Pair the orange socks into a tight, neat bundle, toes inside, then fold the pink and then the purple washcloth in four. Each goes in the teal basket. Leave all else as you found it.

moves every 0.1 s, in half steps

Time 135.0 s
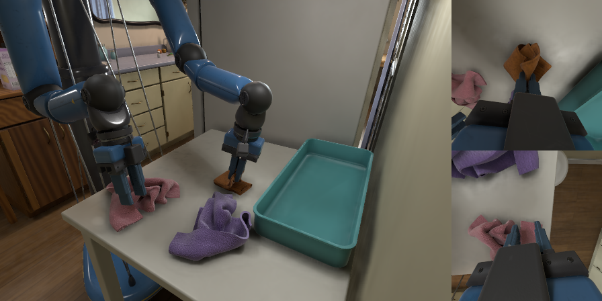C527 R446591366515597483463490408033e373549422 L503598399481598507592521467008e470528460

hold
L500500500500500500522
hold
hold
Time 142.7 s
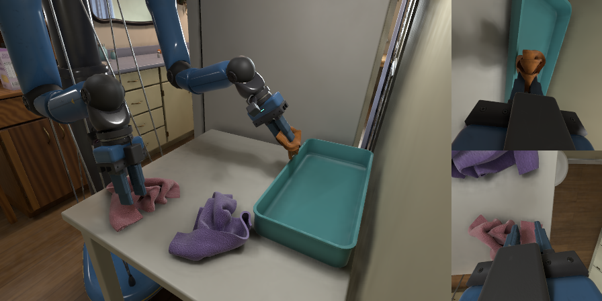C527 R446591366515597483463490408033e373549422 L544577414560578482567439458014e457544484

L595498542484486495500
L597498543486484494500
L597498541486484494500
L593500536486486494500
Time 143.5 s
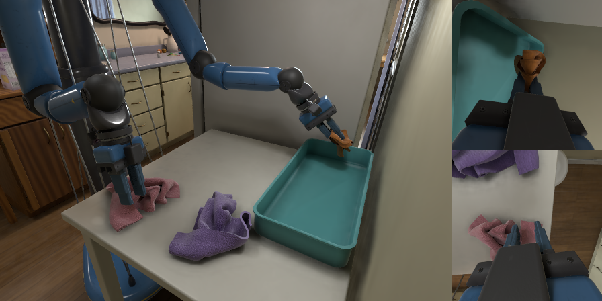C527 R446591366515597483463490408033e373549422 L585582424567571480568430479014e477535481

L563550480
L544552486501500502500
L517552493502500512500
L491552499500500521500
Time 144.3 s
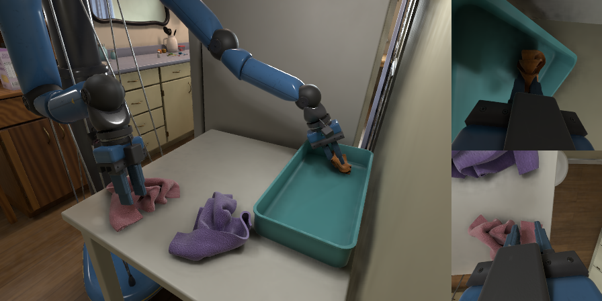C527 R446591366515597483463490408033e373549422 L585601424547586483583450477014e495518472

L473514508503500518500
L481510506502500512500
L490504503502500506500
L494502502501500504500
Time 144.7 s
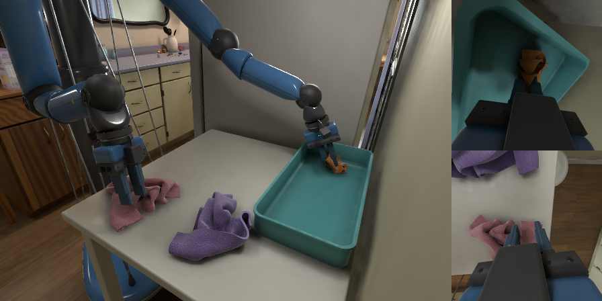C527 R446591366515597483463490408033e373549422 L581603425541590484587456476013e495518473

hold
L500500500
hold
hold
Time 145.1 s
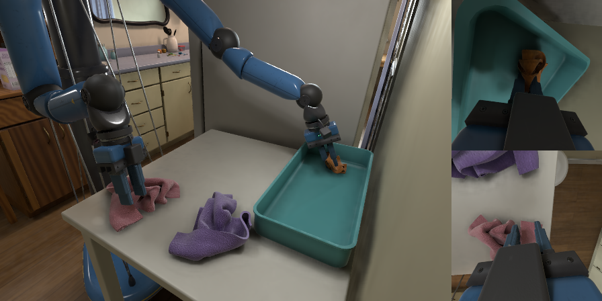C527 R446591366515597483463490408033e373549422 L581603425541590484587457476013e496517472

L498500501500500500537
hold
hold
L500500500
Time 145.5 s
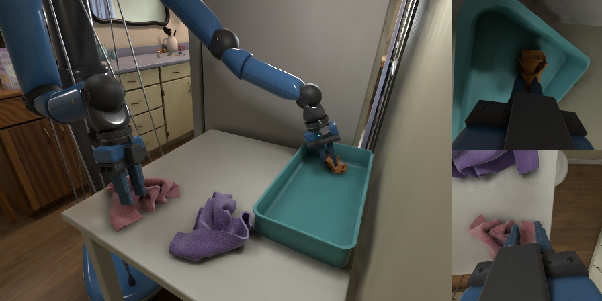C527 R446591366515597483463490408033e373549422 L581603425541590484587456476023e495518473

hold
hold
hold
hold
hold
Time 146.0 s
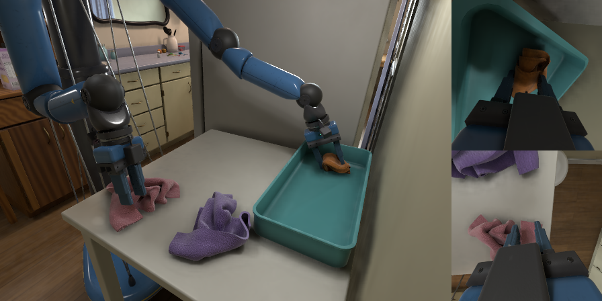C527 R446591366515597483463490408033e373549422 L581603425541590484587456476050e495517472

R500504500 L496496501
R500510500 L492484502
R500516500 L487460504
R499522503 L477440507
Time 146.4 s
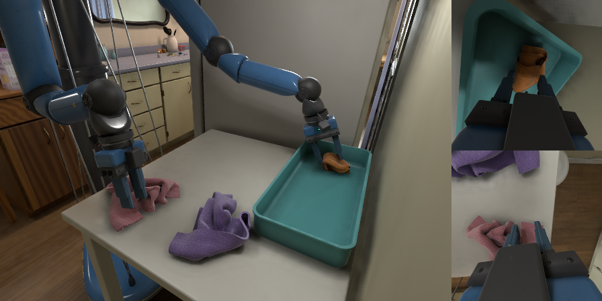C527 R446594366515597483463490408033e373549422 L579597425541590484587457476050e491523475

R499522503 L466432506
R498518501 L458434505
R500510500 L439452500499502503500
L420478493497502505500
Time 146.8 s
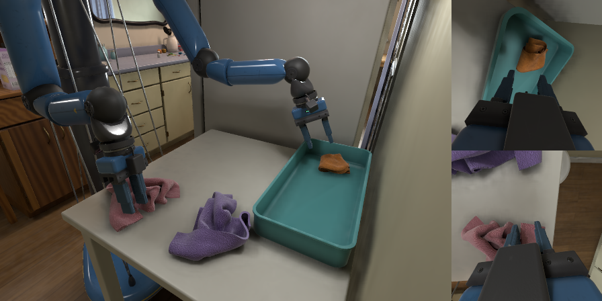C527 R446597366515597483463490408033e372549423 L568585426540590483587457475050e480533480

L408496487496502508500
R500500500 L401504485496504508500
L397506486497504509500
L395508485497506509493
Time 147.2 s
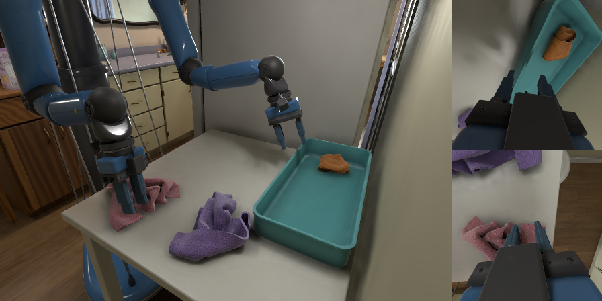C527 R446597366515597483463490408033e372549423 L546585423534592480589462474050e466541485

L392506483495506512500
L392504483492508515489
L392502483492508515500
L390502484493508517493
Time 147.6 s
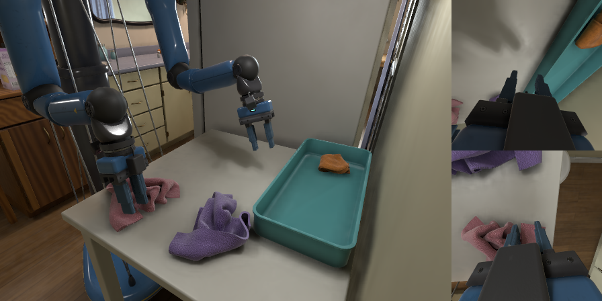C527 R446597366515597483463490408033e372549423 L522586420523594473590469471033e455546491

L390500484491510518500
L392500483491510518500
L392502482493510517500
L390502482493508517500
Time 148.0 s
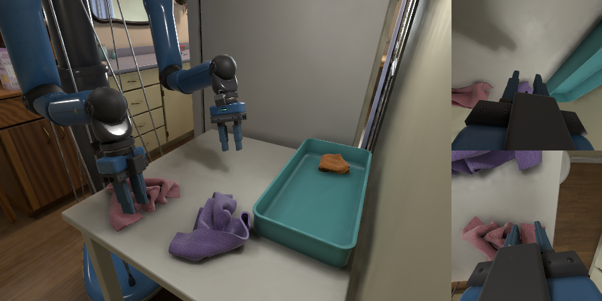C527 R446597366515597483463490408033e372549423 L499586417510594467591478466032e446548497

L390500484492508515500
L390500484490510516500
L392500483491510518500
L392500483493508517500
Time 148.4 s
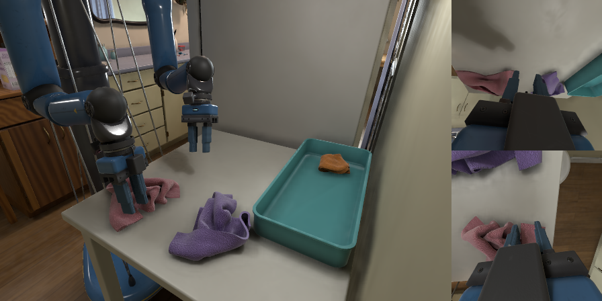C527 R446597366515597483463490408033e372549423 L475586413497592461591486461032e439550504

L394502483493508517500
L394502483491508518500
L395506485492508515500
L395512485493508513500
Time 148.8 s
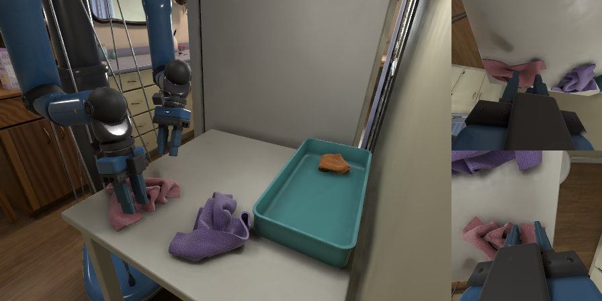C527 R446597366515597483463490408033e372549423 L452587410485589457590494456032e436550509

L397522484493506511500
L397530484495506510500
L399534485497504509500
L403534484496504508500
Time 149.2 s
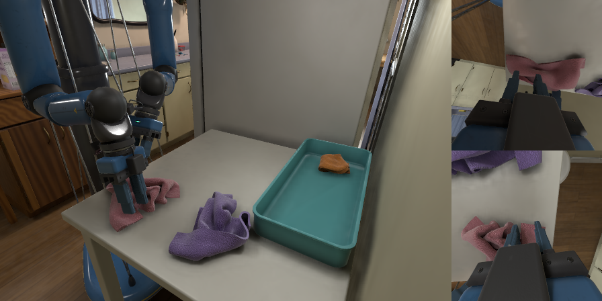C527 R446597366515597483463490408033e372549423 L430593407478586455588498453032e436550513

L422528487495504506500
L447518491497502505500
L472510496
L489504499
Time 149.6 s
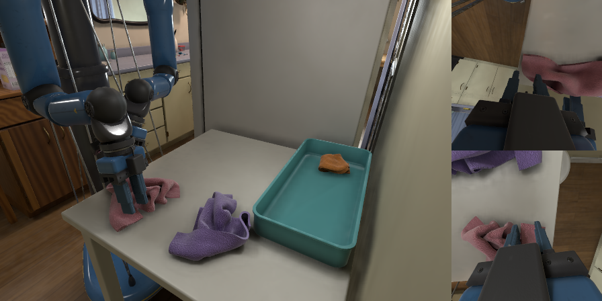C527 R446597366515597483463490408033e372549423 L420597406475585454588500452032e436550513

hold
hold
R500506500 L500504500
R499512498 L500512500
R501524497 L498524501
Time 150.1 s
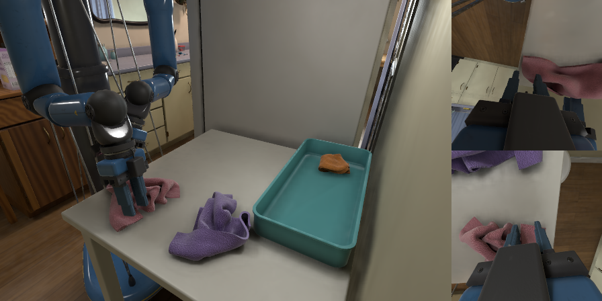C527 R446599366515597483463490408033e372549423 L420599406475585454588500452032e436550513

R501532497 L498534501
R502534499 L497534499
R500530500 L498530501
R500520500 L498520501
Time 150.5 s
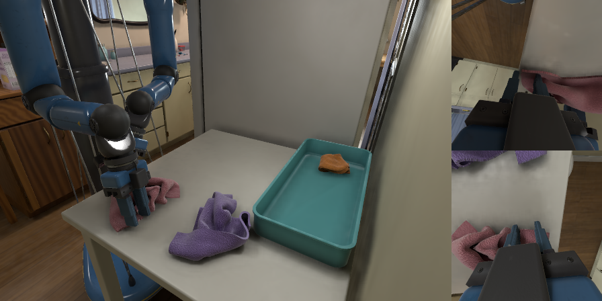C527 R446606365515597483463490408033e372549423 L419605405475585453588500452032e436550512

R500512500 L499514503
L501514502
R499512498500500500490 L501514502503500501492
R499512496500500500490 L503514501
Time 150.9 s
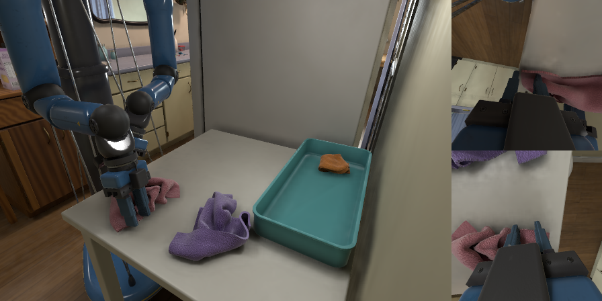C527 R446606365516597483463490408033e372549422 L419605405475584452588499452032e436550513

R496512495500500500490 L504514499503500501490
R495512491 L508514498
R495510489499500503490 L506514498505500503490
R496510489499500503490 L506512498505500503490
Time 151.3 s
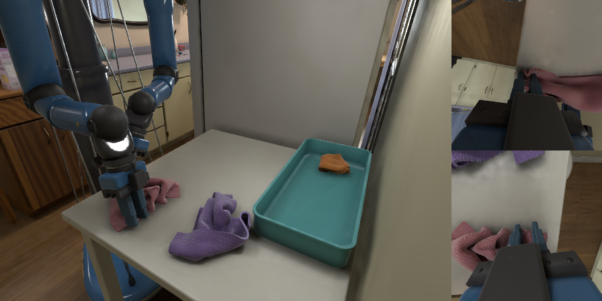C527 R446606364516597483463490408023e373549423 L421605405475584452588499452012e436550512

R497510490501500502490 L504512501504500501495
R496510493
R496510493 L503512501504500501495
R497510497500500500493
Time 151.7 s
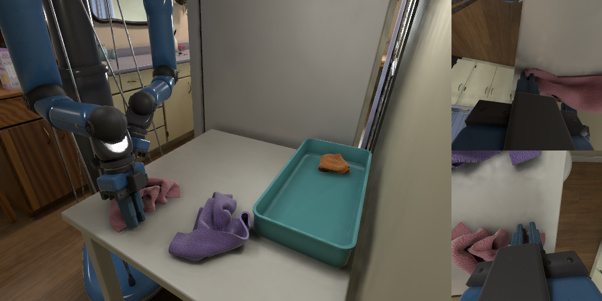C527 R445606363516597483463490408013e373549422 L421605404475584453588499452004e436550512

R497510499500500500493
hold
hold
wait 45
R500508500
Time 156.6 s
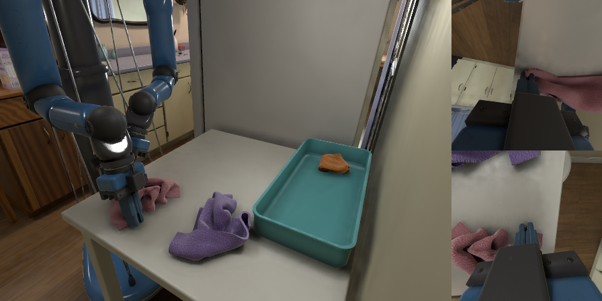C527 R445606363516597482463489408005e373549422 L421605404475584453588500452004e436550512

R501498502502504499500 L507500502501500497500
R505482503503510497500 L514486506501500496500
R513454507506518492500 L526458509500500494500
R518428511508526487500 L537430511499500490500
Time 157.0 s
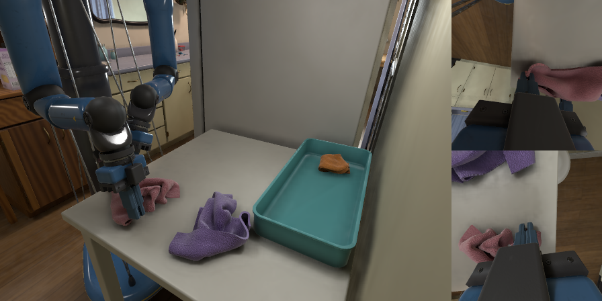C527 R447599364518597484453494412004e373550422 L426599406478585453588496452004e436550513

R524420516510532484500 L550422518498500486500
R528424516511536482500 L561426521498500482500
R533428517513540481500 L568430523498500482500
R534432516513540481500 L572432523497498482500
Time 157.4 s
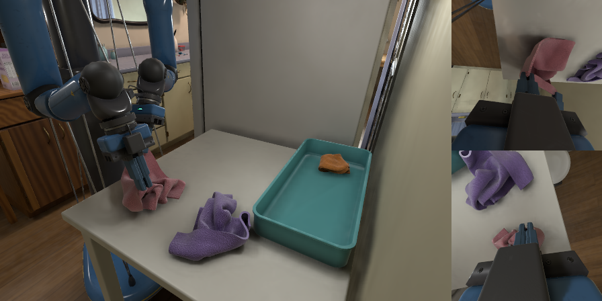C527 R453582367527595486430509429004e375550421 L439582410489586451587484453004e435550516

R535436518515540481500 L576434522496498480500
R536438520515540481500 L577436524498498480500
R538440520513540481500 L579442526498498482500
R538446522513540481500 L584446526498500482500
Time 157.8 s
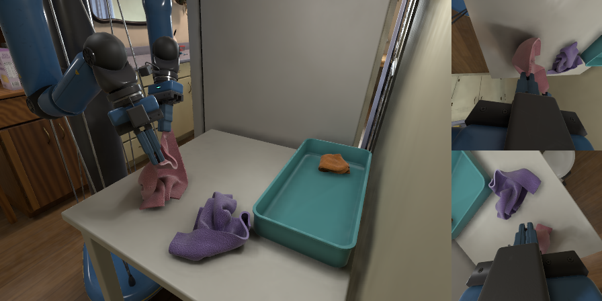C527 R461569372536592485415526455004e378550418 L456569416501586449584472454004e434549516

R541450523512540479500 L589450529498500480500
R543452522512542479500 L591450530496498480500
R541454523513542481500 L591452528496498480500
R541454523513540481500 L591454528498498480500
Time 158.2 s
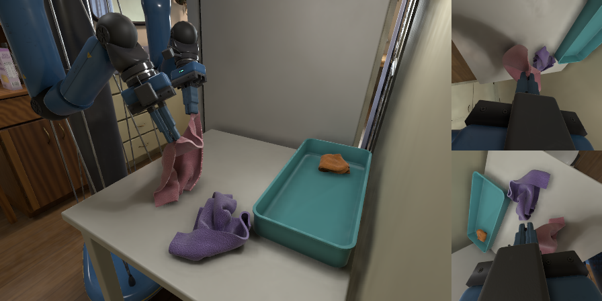C527 R470558377544588481410542486004e382550416 L476558422513583446579459455004e434550514

R541456523511538482500 L591456528498498482500
R541460523511536482500 L591458530497500484500
R543464522512532484500 L593462530497500484500
R545468522510530484500 L593466530497498484500
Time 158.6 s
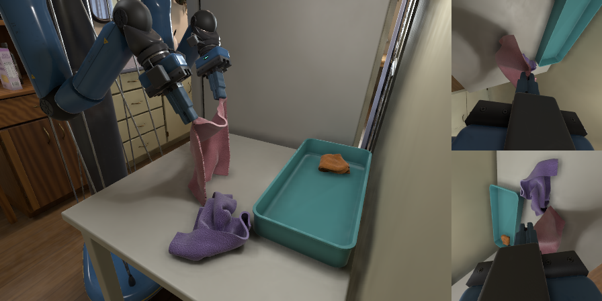C527 R480550382549583475416553513004e389549414 L496550428522580445574449456004e437550508

R545470524510530484500 L594470531499498484500
R543470524510530484500 L594470531500498485500
R541470523508528487500 L591472528498498486500
R536474522508526487500 L581474525498500486500
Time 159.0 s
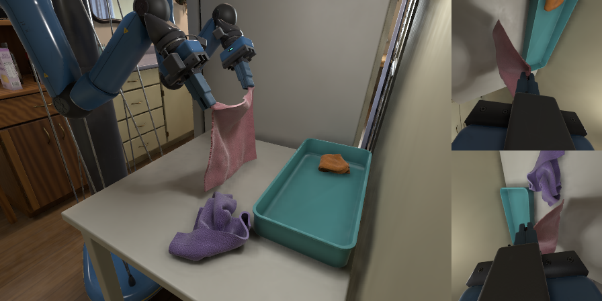C527 R489543387552580470428560534004e397548414 L516543435531577444569441458004e445549503

R528482516507520489500 L560480519499500490500
R516488510505512494500 L535488512
R505494503 L514494506499498496500
hold
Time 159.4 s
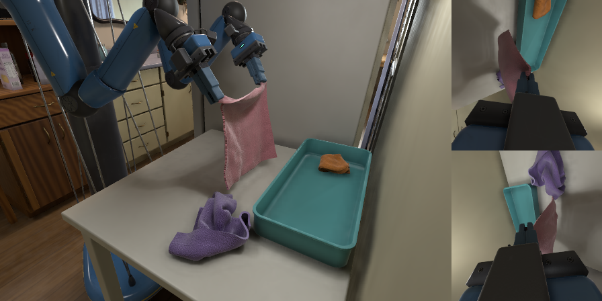C527 R493541389552579468433562541004e402547415 L523541437534575444567439458004e450548501

L500498500
hold
hold
hold
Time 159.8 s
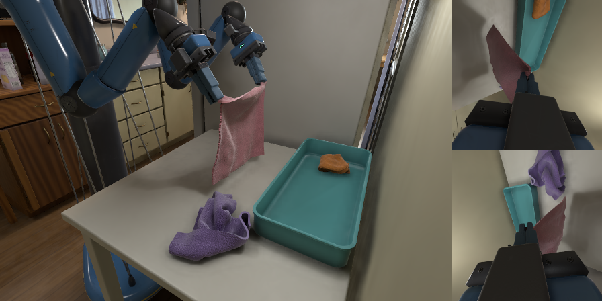C527 R492541389553579468433562541004e401547415 L523541437534575444567438459004e450548501

hold
hold
hold
hold
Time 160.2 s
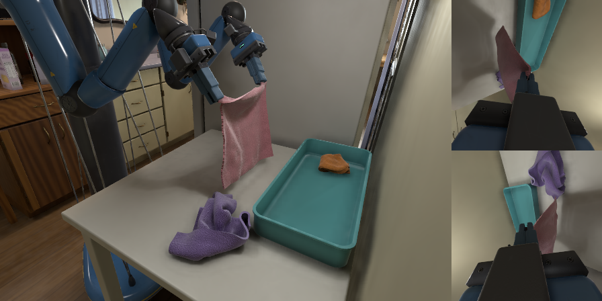C527 R492541389553579468433562541004e401547415 L523541437534575444567438459004e450548501

hold
hold
hold
hold
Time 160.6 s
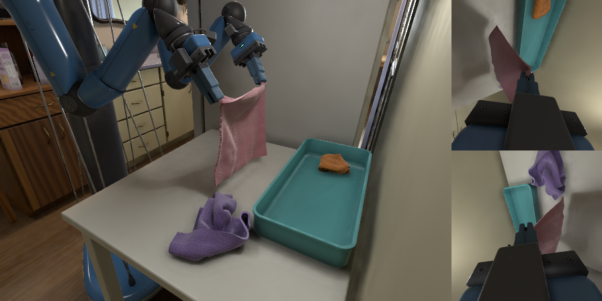C527 R492541389553579468433562541004e401547415 L523541437534575444567438459004e450548501

R500498500
hold
hold
hold
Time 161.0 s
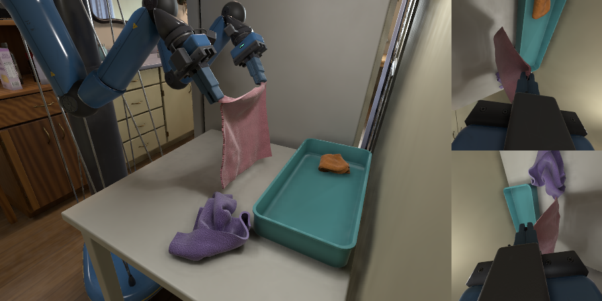C527 R492541389553579468433562541004e402547415 L523541437534575444567438459004e450548501

hold
hold
hold
hold
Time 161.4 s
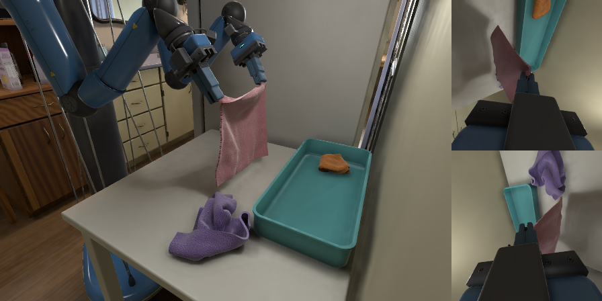C527 R492541389553579468433562541004e402547415 L523541437534575444567438459004e450548501

hold
hold
hold
hold
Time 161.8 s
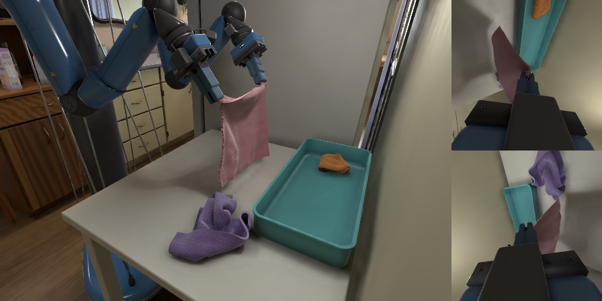C527 R492541389553579468433562541004e402547415 L523541437534575444567438459004e450548501

hold
hold
hold
hold
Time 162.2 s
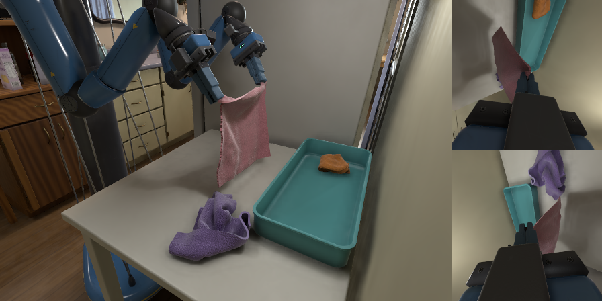C527 R492541389553579468433562541004e402547415 L523541437534575444567438459004e450548501

hold
hold
hold
hold
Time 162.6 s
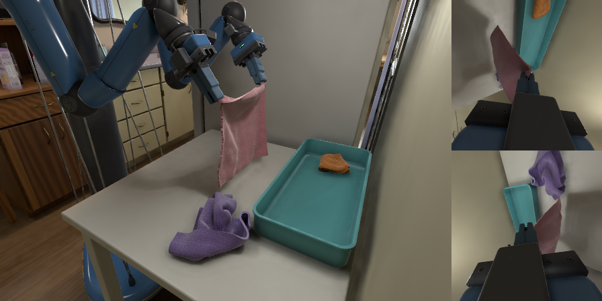C527 R492541389553579468433562541004e402547415 L523541437534575444567438459004e450548501

R492506507501502502500 L491506505501500502500
R479516513504502505500 L479516513504500505500
R461534523508500512500 L462534525507500510500
R448550533510500518500 L448550533509502516500
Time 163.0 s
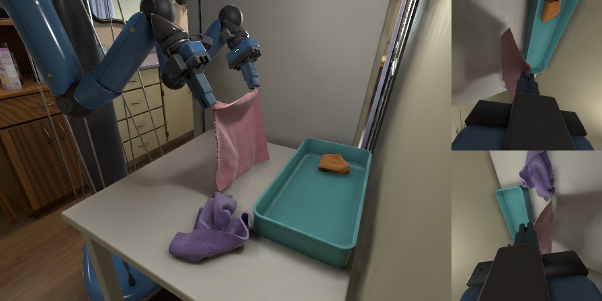C527 R487547392547583471429555544004e398548415 L517547441529579447571444456004e446549503

R442564537512500519500 L442564535512502519500
R440570537512500519500 L442570535513500521500
R440574536513500521500 L440574537513500521500
R442574535513500521500 L440574537513500521500
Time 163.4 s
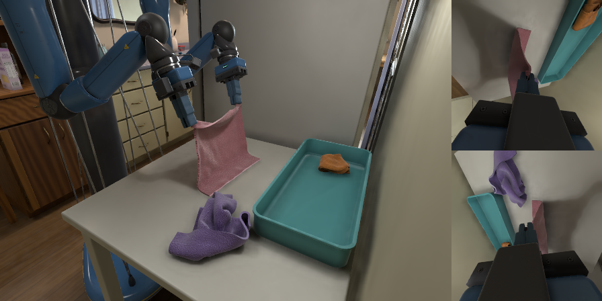C527 R474562400534592479422540548004e387550417 L504562449516587454578460452004e435550510

R440568537512500519500 L439568538512500519500
R437560539512500517500 L437562539512500517500
R431556540512500517500 L433558542512500517500
R430556543509500516500 L430556543512500517500
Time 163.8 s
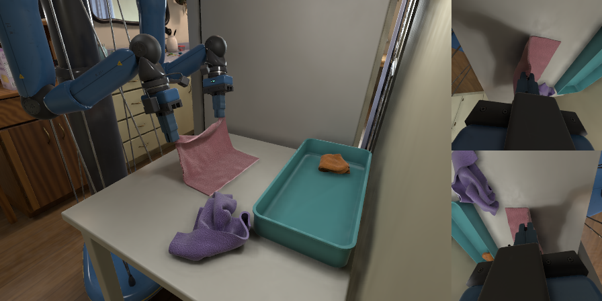C527 R459576409521597487418525551004e375550417 L490576458505592462582475449004e423548517

R433554542509500514500 L432552542509500516500
R439548538509500514500 L439548538509500514500
R455536529507500510500 L454536527507500510500
R472522517504500507500 L472522517504500507500
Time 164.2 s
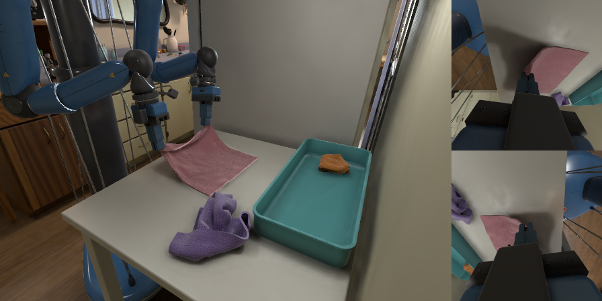C527 R448585417513599492416516552004e364548416 L478585465496594467584485448004e412546522

R488510508 L488510508
hold
hold
hold
hold
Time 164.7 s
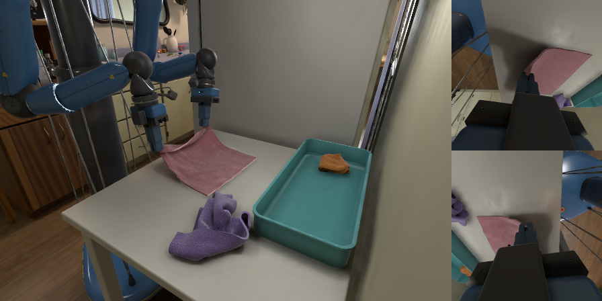C527 R447586417512599492416514552004e363548416 L477586466496594467584486448004e411545523

R508494493 L510494493501502502500
R521490485502504499500 L522490485501504502500
R542486472503508501500 L544486472503508501500
R557484461501510504500 L563484459503510501500
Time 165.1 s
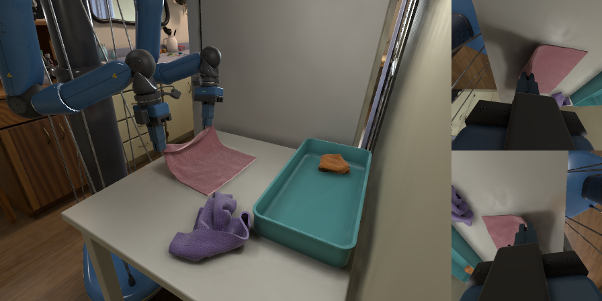C527 R451584414512599493418514555004e368549417 L482584462494594468582486445004e418547519

R566494456502508506500 L573494452504508505500
R568510456504504507500 L575510451505504509500
R566526456507502510500 L573526452507502510500
R560536458508500512500 L568536456507502510500
